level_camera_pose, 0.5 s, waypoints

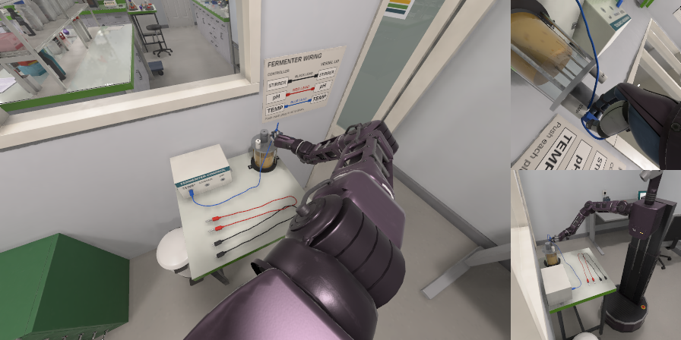R 97 496 618, -19 4 98, -98 2 -19, 8, tips 12 29 104, 18 49 105, 5 49 106, -9 36 47, -18 35 42. Base. Head -48 51. Camera 703, 0 78 63, 100 0 0
R524624404481504598402502481008t500500500i500500500m500500500r500500500l500500500 B500500500 E500500

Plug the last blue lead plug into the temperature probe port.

R524622404481503598402501481000t506536479i499481491m498481489 E501500
